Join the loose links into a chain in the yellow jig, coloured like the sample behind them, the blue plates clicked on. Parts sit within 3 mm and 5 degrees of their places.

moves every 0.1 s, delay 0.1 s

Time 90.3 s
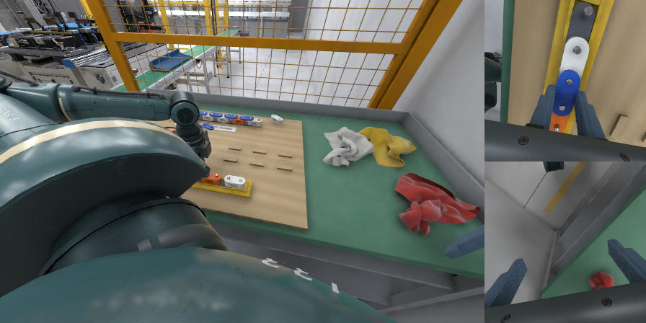C543 R591572262500600501436499577110e618529193 L468600342499600501521499598027e400530314 E550544

L500507500
L500502500
L500499500
L500497500
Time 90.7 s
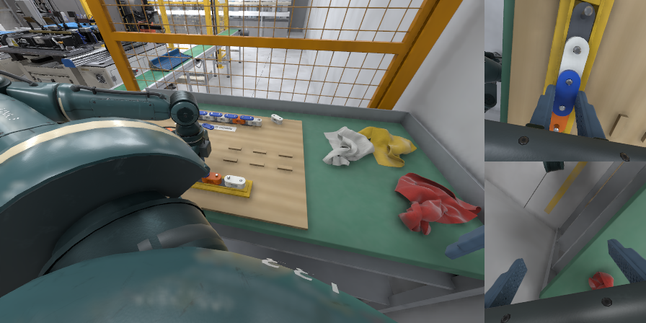C544 R591572262500600500436500577110e618529192 L468600341499600500521500598027e400530313 E550544

hold
L500500500
hold
hold
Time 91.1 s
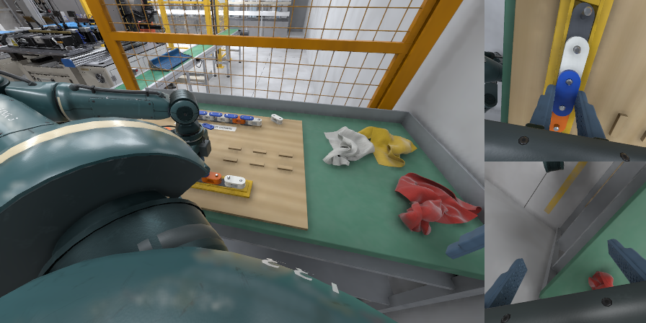C544 R591572262500600500436500577110e618529192 L468599341499600500521500598027e400530313 E550544

hold
L500499500500500500511
hold
hold
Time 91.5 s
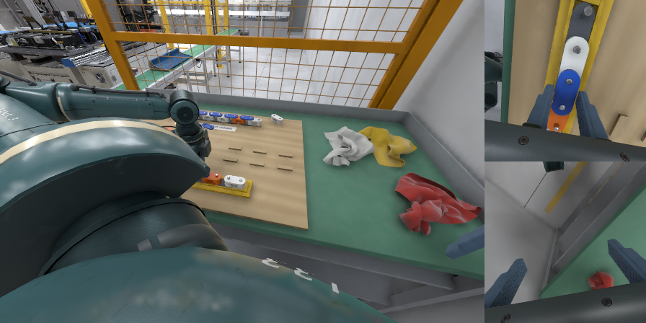C544 R591572262500600500436500577110e618529192 L468599341499600500521500598036e400530313 E550544

hold
L500496500
L500488500
L499483512500501500500
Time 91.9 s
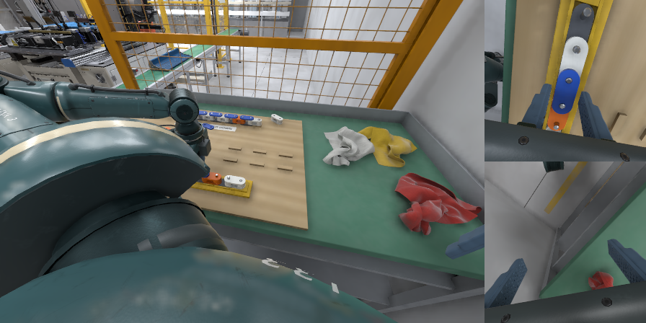C544 R591572262500600500436500577110e618529192 L468598341499600500521500598038e400530313 E550544

L497485532500503500500
L496491548500506500500
L496497556500507500500e513509523
L495500560500507500500
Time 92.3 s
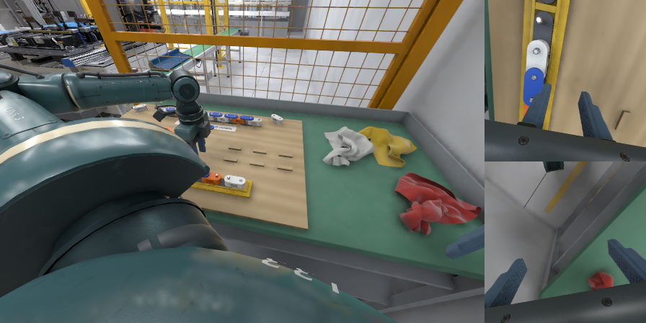C544 R591572262500600500436500577110e618529192 L466592357500600500527500596038e402530317 E550544

L495501560500507500500
L495502561501508501500
L495502561501508501500
L495501561501508501500
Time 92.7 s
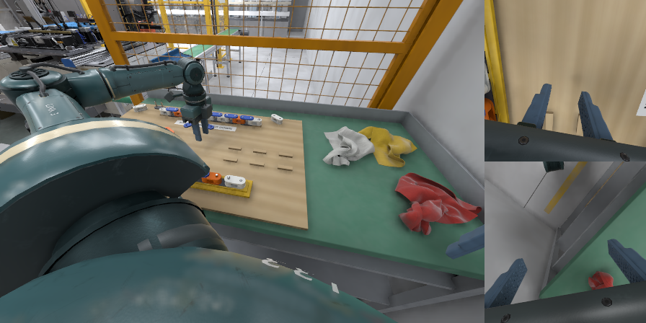C544 R591572262500600500436500577110e618529192 L465592383500600499538501592038e410534328 E550544

L495501561501508500500
L495502559501507500500
L495502557502507501500
L496504550502506501500
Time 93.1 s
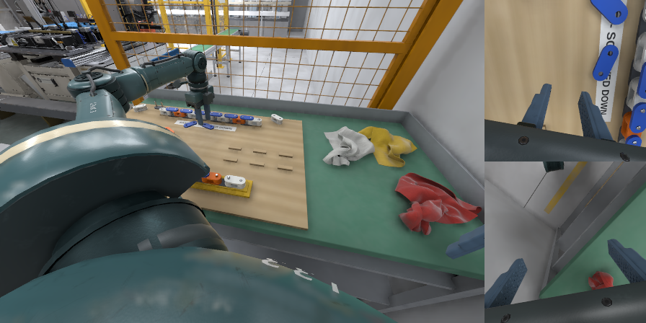C544 R591572262500600500436500577110e618529192 L463593409501600499548501588038e425540341 E550544

L497507539501504501500
L498509527501503501500
L498509514
L498507506
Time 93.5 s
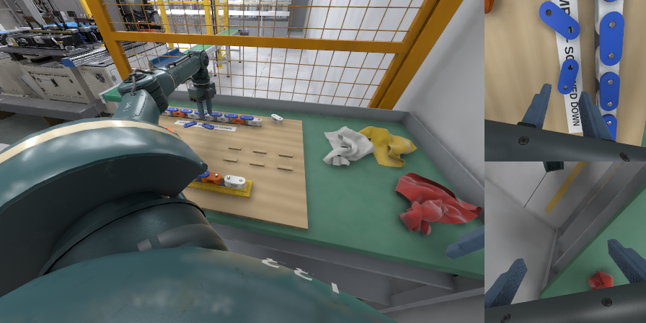C544 R591572262500600500436500577110e618529192 L462596423501600499554501584038e443543350 E550544

hold
hold
hold
L501509500
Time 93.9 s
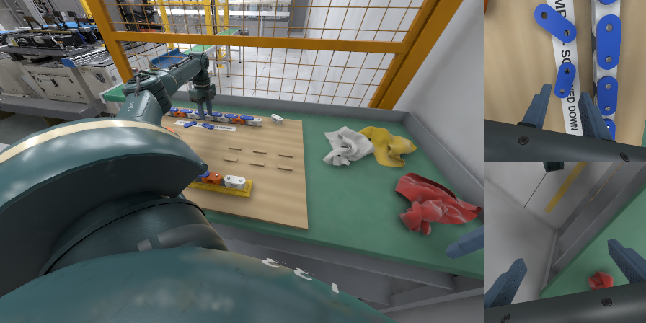C544 R591572262500600500436500577110e618529192 L461597424500600500554500584038e445544351 E550544

L501519499500500499500
L501525499
L500526499e502505501
L501520499
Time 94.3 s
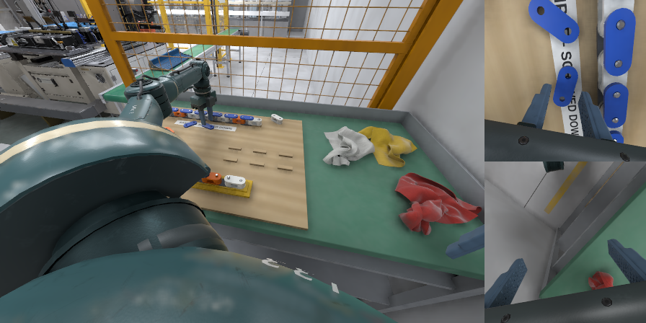C544 R591572262500600500436500577110e618529192 L462606424501600500553500585038e445546350 E550544

L500512500500500500500
L500506500
hold
hold
L500501500500500500462
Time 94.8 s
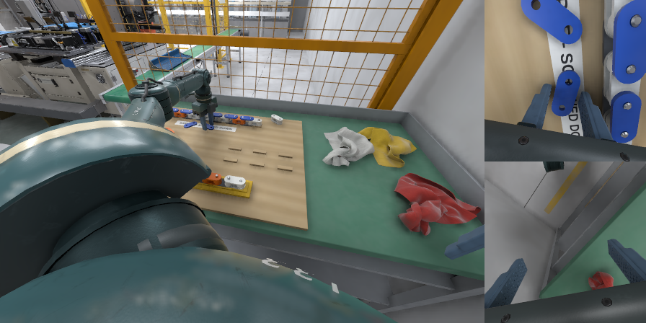C544 R591573262500600500436500577110e618529192 L462611424501600500553500585038e446548351 E550544

hold
hold
hold
hold
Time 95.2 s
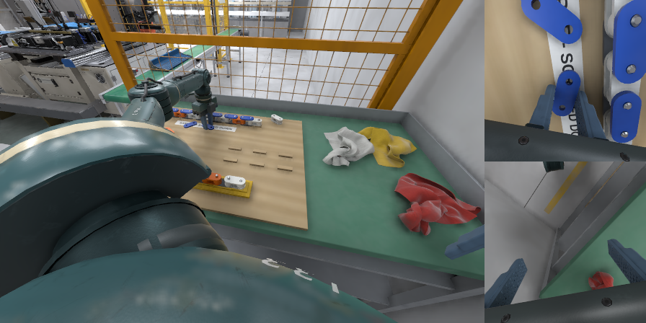C544 R591573262500600500436500577110e618529192 L462611424501600500553500585027e446548351 E550544

hold
L500497500
L500490500
L501477496500499500500
L504463489500497500500
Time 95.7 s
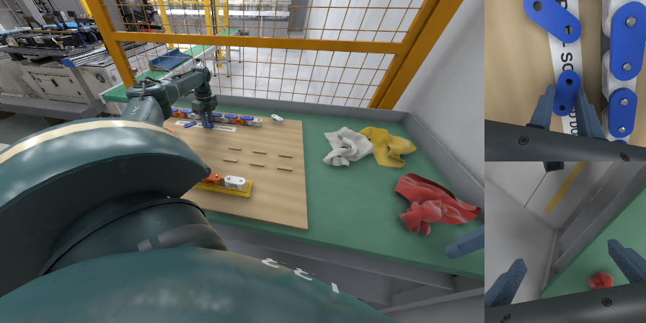C544 R591572262500600500436500577110e618529192 L462608423501600500553500585027e445547350 E550544

L506463478500496500500
L510476465499495500500
L513487456499495500500
L515494448499495499500
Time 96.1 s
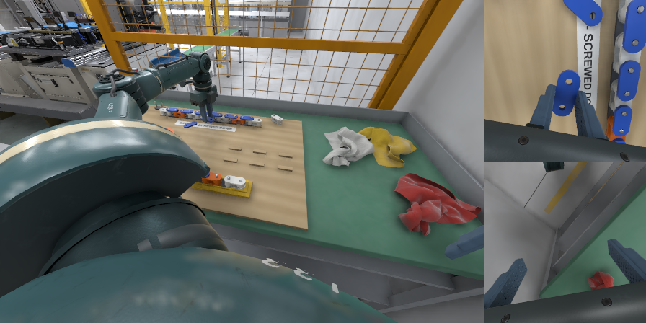C544 R591572262500600500436500577110e618529192 L465595412500600500548500588027e433542346 E550544

L516498443499494499500
L517500441498493499500
L517500440498493499500e478493482
L517500440499493499500e482495484
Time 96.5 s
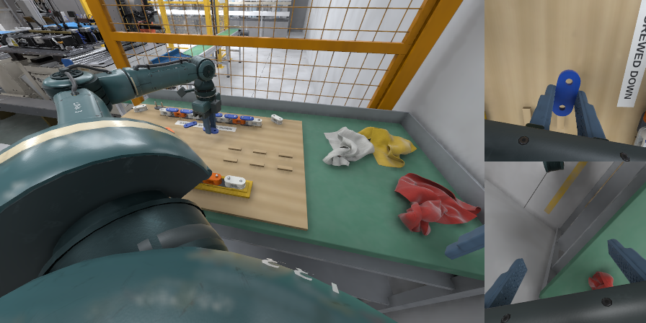C544 R591572262500600500436500577110e618529192 L472593387500600500539500592027e419537337 E550544

L517500441499493500500e485497486
L517500441499493500500
L517500441498493500500
L517500443498494499500
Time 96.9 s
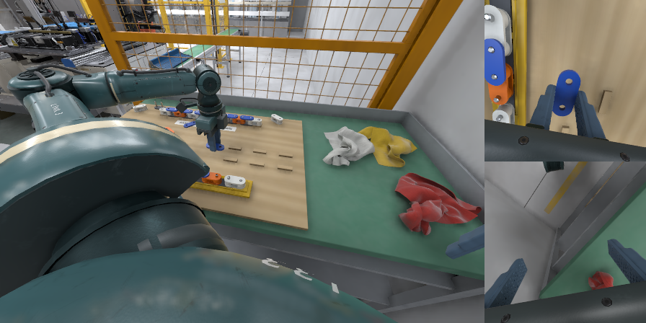C544 R591572262500600500436500577110e618529192 L479593362500600501530499596027e412535330 E550544

L515501449499495499500
L513503457499496500500
L510506467499497500500
L506508480
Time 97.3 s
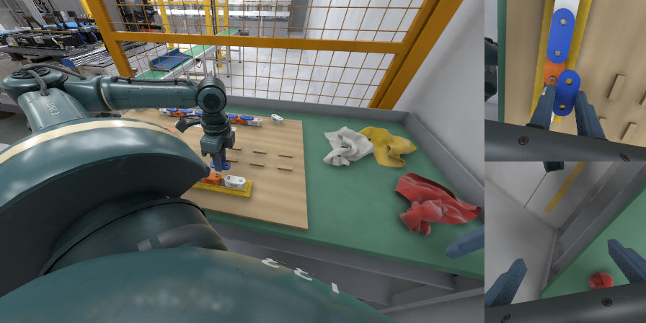C544 R591572262500600500436500577110e618529192 L485593341500600500523500597027e411534329 E550544

L503508490
L501505497
hold
hold
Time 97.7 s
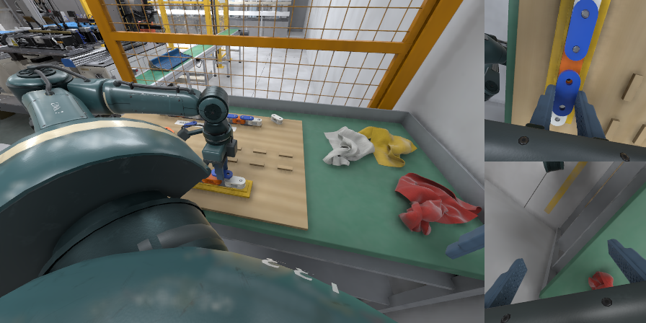C544 R591572262500600500436500577110e618529192 L486596337500600500522500598027e412534330 E550544

L500500500
hold
L500501500
L501503500
L501505500
L500508500
L499510500
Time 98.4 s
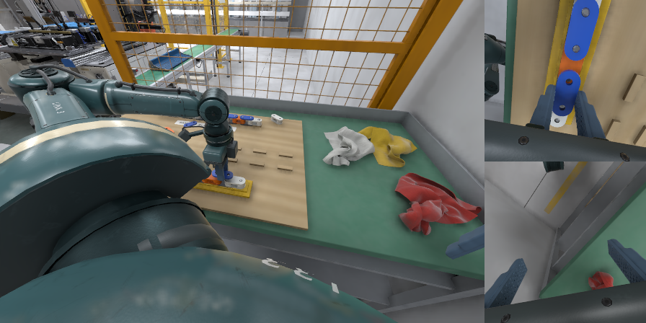C544 R591572262500600500436500577110e618529192 L486597337500600500522500598027e412534330 E550544

L500511500
L500510500
L500513500
hold
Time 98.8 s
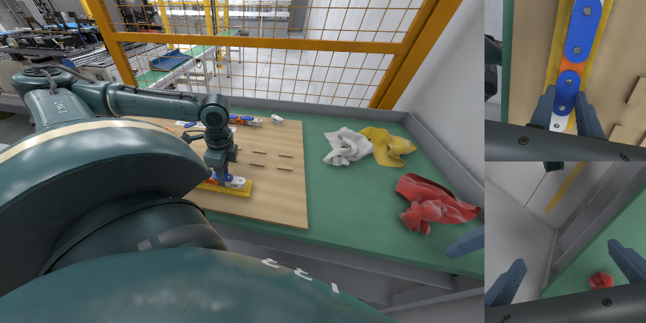C543 R591572262500600501436500577110e618529192 L486600338500600501522499598027e412534331 E550544

hold
L500507500
L499502500
L500499500
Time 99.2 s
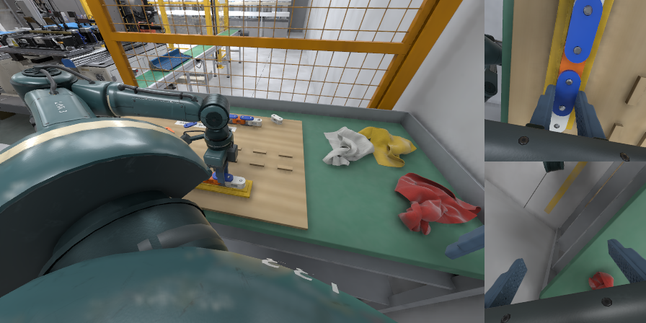C543 R591572262500600500436500577110e618529192 L486600338500600500522500598027e412534331 E550544

L500497500
hold
L500499500
L500500500
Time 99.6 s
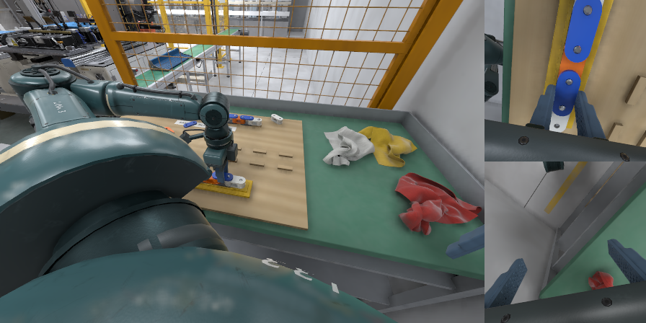C544 R591572262500600500436500577110e618529192 L486599337500600500522500598027e412534330 E550544

hold
L500500500
hold
L500500500500499500511
hold
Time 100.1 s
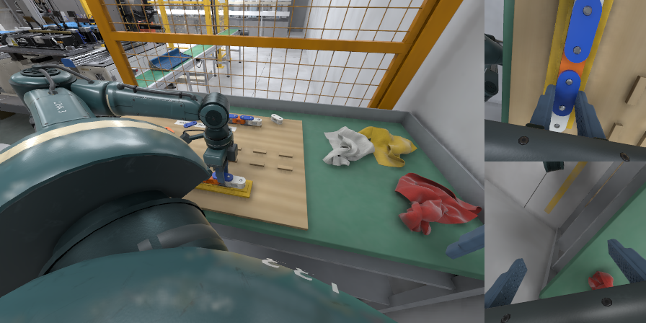C544 R591572262500600500436500577110e618529192 L486600337500600500522500598027e412534330 E550544

hold
hold
L500498500
L500491500
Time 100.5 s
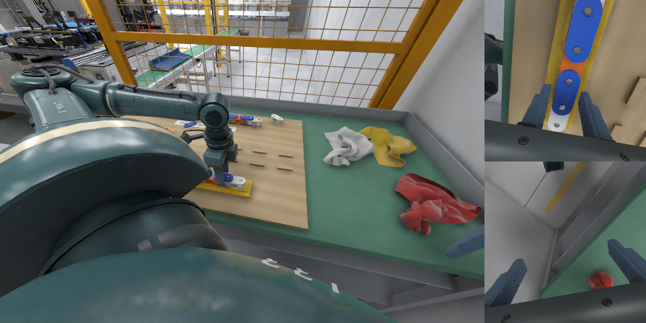C544 R591572262500600500436500577110e618529192 L486599337500600500521500598038e412534330 E550544

L500482500
L500475500
L500473500
L500480500
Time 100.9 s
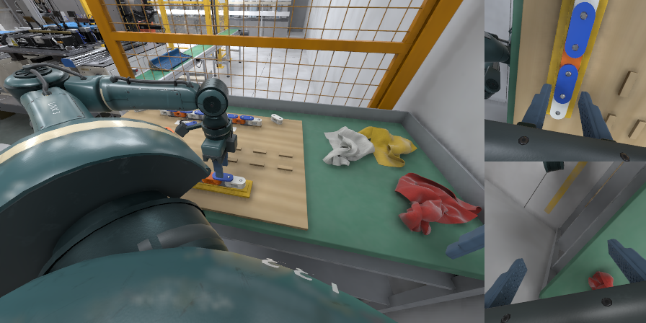C544 R591572262500600500436500577110e618529192 L486591337500600500521500598038e411534330 E550544

L500488501
hold
L500499500
hold
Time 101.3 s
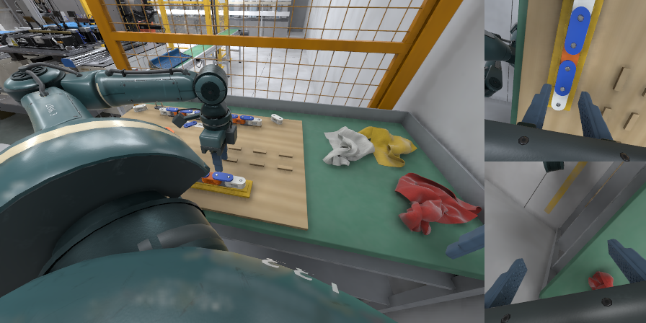C544 R591572262500600500436500577110e618529192 L486586337500600500521500598038e411534330 E550544

hold
B500500499
B500500493
B501500481
B501501467
B502501454
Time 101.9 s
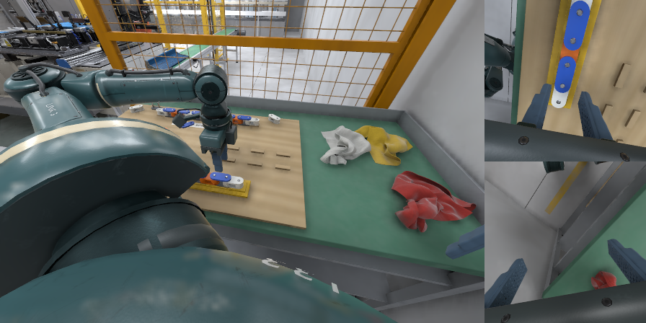C544 R591572262500600500436500577110e618529192 L486586337500600500521500598038e412534330 E550544

B502500444
B503500436
B503500430
B503500427
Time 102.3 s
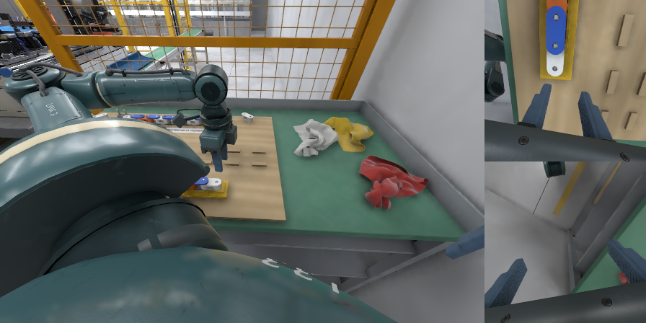C544 R591572262500600500436500577110e618529192 L486586337500600500521500598038e411534330 E550544

B503500427
B503501429
B503501435
B502500443
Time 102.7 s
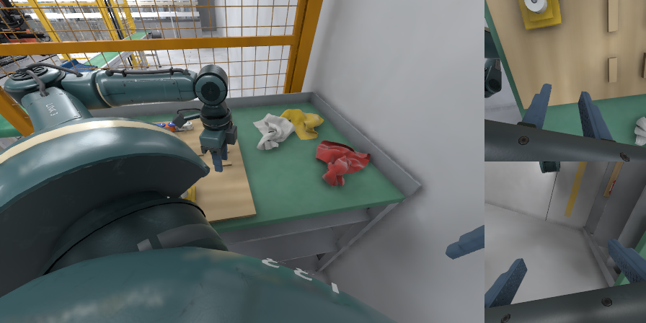C544 R591572262500600501436500577110e618529192 L486586337500600500521500598038e411534330 E550544

B502500452
B502500464
B501500478
B500500491
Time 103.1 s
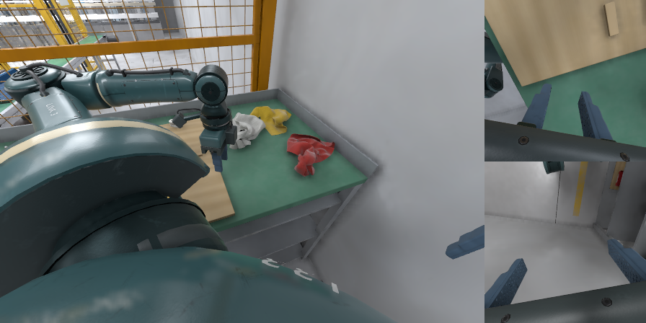C544 R591572262500600501436499577110e618529192 L486586337500600500521500598038e411534330 E550544

hold
hold
hold
hold
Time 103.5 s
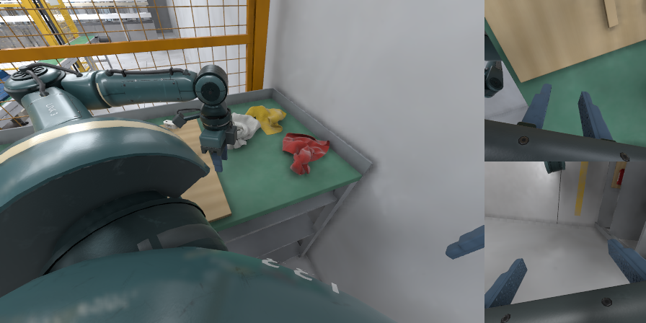C544 R591572262500600500436500577110e618529192 L486586337500600500521500598038e411534330 E550544

L492501509
L483502519500500501500
L472503532501501502500
L464503542501501503500
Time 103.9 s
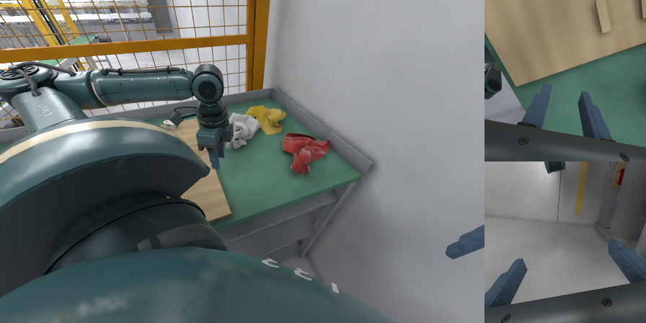C544 R591572262500600500436500577110e618529192 L483586341500600500521500598038e409533327 E550544

L460504547501501504500
L458504548502501504500e493498490
L457504549502501505500
L457504549501501505500
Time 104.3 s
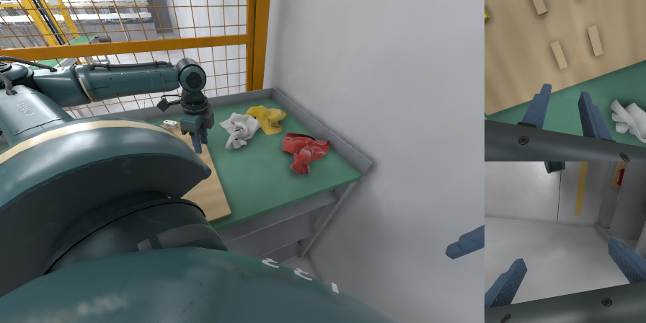C544 R591572262500600500436500577110e618529192 L466588361495600501523500597038e405530321 E550544

L457504549501502505500
L457504549502502505500
L458504550502502505500
L458504550502501505500
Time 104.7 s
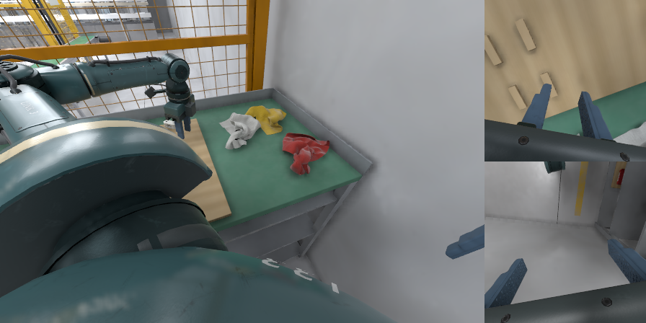C544 R591572262500600500436500577110e618529192 L447590382488599503525500597038e406530323 E550544

L458504550502501505500
L458504550502502505500
L460504548502502504500
L462504546502501504500
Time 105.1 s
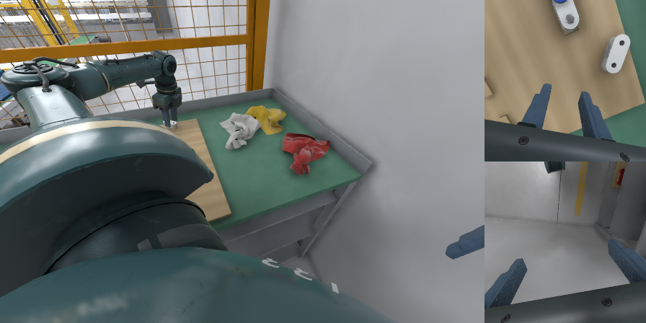C544 R591572262500600500436500577110e618529192 L428591404482598504527501596038e413533331 E550544

L468506539502501504500
L476509530
L486510518501501502500
L494509509
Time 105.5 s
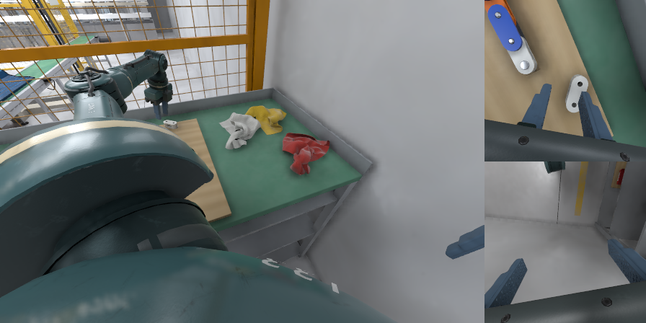C544 R591572262500600500436500577110e618529192 L414594420479598506528501596038e425540342 E550544

L499505505501500501500
L500502502
hold
hold
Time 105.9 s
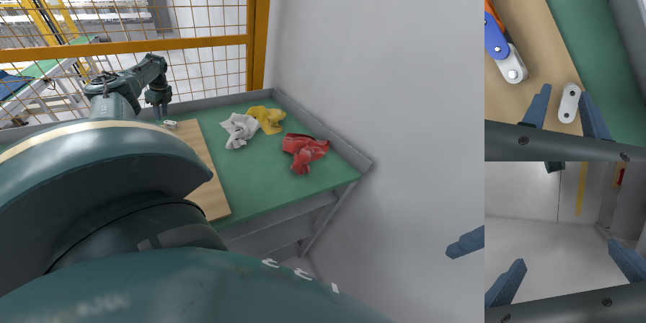C544 R591572262500600500436500577110e618529192 L412597422477597506528500596038e429542344 E550544

L513510504500501500500
L523520506500502500500
L518525505
L505524501500501500500
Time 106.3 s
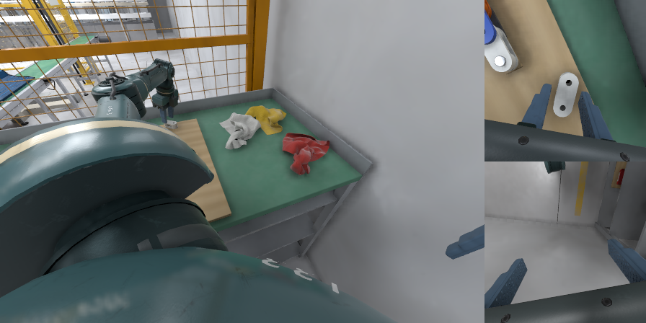C544 R591572262500600500436500577110e618529192 L418603424477597507530501595038e431544345 E550544

L500518500
L500511500
L501505500
hold
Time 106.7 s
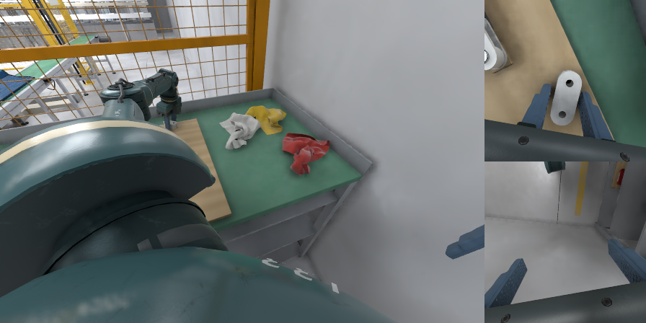C544 R591572262500600500436500577110e618529192 L418610424477597507531500595038e433547346 E550544

hold
L500500500500500500462
hold
hold
hold
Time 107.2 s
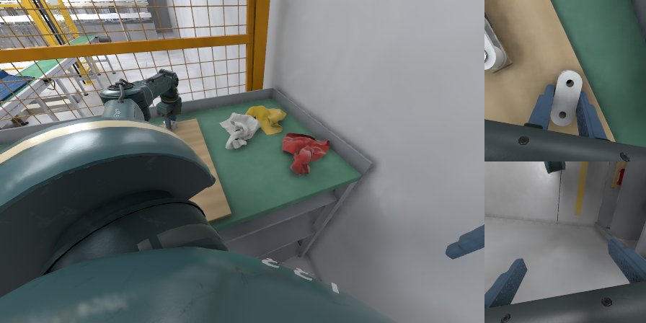C544 R591572262500600500436500577110e618529192 L418610424477597507531500595028e433547346 E550544

L500498500
L500490500
L500479500
L500467500
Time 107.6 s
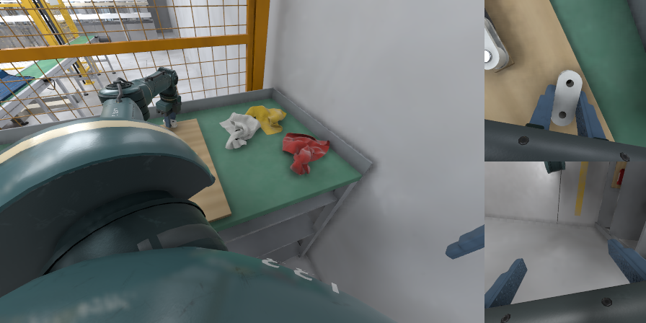C544 R591572262500600500436500577110e618529192 L418607424477597507531500595027e433546346 E550544

L500459500
L500461500
L500468500
L500478501
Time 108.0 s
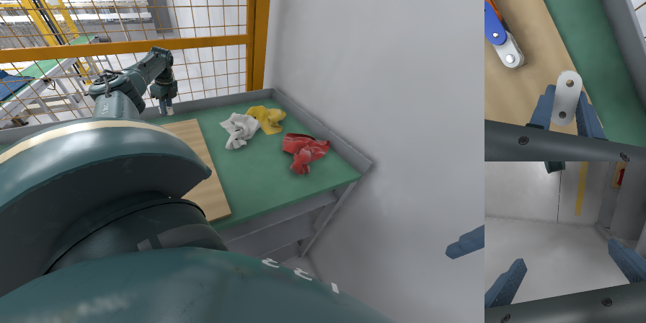C544 R591572262500600500436500577110e618529192 L418590424478597507531500595027e431542345 E550544

L500487500
L500495500
L500498500
hold
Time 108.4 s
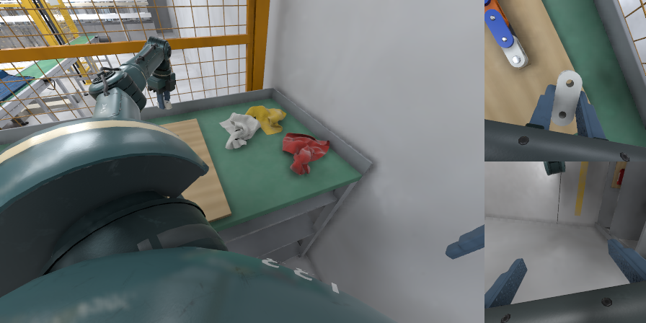C544 R591572262500600500436500577110e618529192 L418586424477597507531501595027e432540346 E550544

hold
B499500501
B494502503
B484506508
B471511514
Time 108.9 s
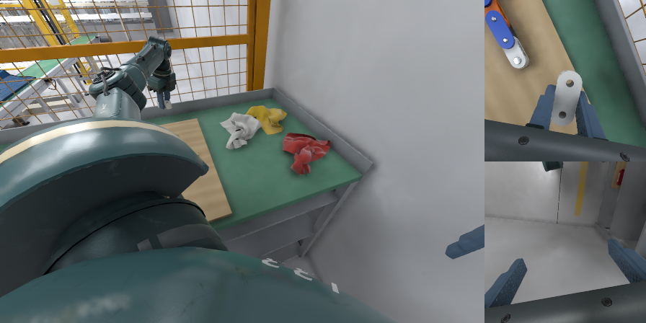C544 R591572262500600500436500577110e617529192 L418585424477597507531501595027e432540345 E550544

B460514520
L498500500501500500500 B452517524
B446519528
B442520530
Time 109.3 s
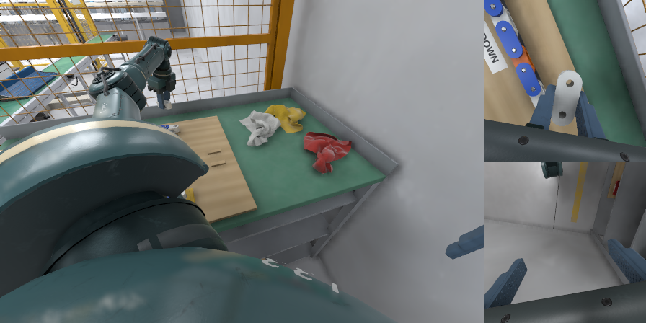C544 R591572262500600500436500577110e618529192 L418585424477597507531500595027e432540345 E550544

B440520530
B441520529
B444519528
B451517525
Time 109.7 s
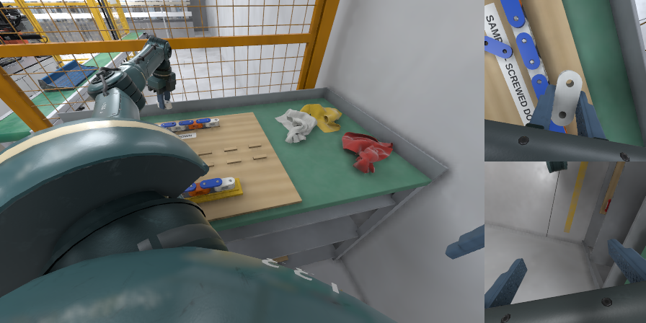C544 R591572262500600500436500577110e618529192 L419586424477597507531500595027e432540345 E550544

B460514521
B470510516
B480507511
B491503505
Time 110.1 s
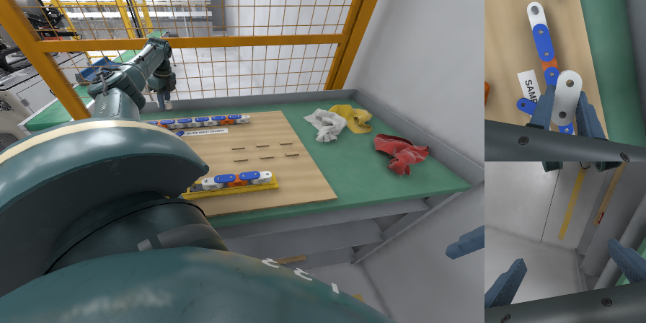C544 R591572262500600500436500577110e618529192 L419586424477597508531500595027e432540345 E550544

L501500500 B495503503
B492508505
B484514510
B476520515
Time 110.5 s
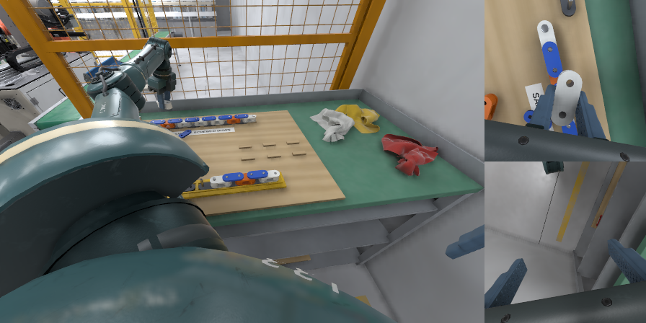C544 R591572262500600500436499577110e617529192 L418585424477597508531500595027e431540345 E550544

B469524519
B464528522
B460531524
B458533525
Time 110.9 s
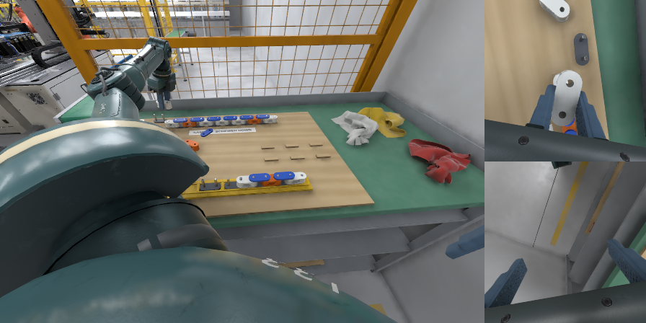C544 R591572262500600500436500577110e618529192 L418585424477597507531500595027e431540345 E550544

B457533526
B458533527
B460532526
B462530524
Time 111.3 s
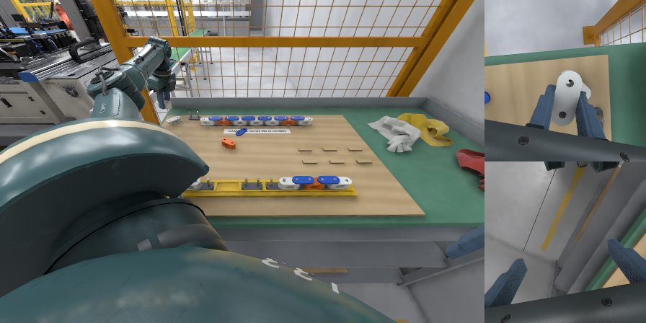C544 R591572262500600500436500577110e618529192 L418586424477597507531500595027e432540345 E550544

B465527521
B470523518
B477518514
B485513510
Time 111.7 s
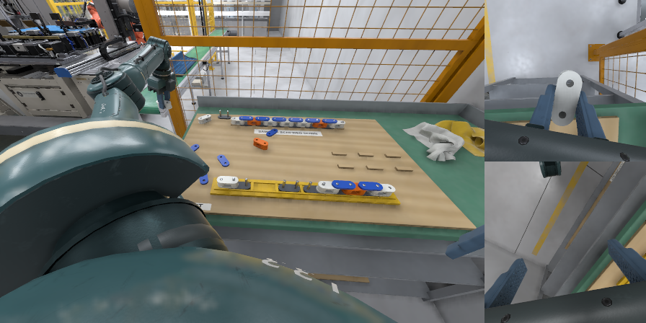C544 R591572262500600500436500577110e618529192 L419586424477597507531500595027e432540345 E550544

B492507506
hold
hold
hold
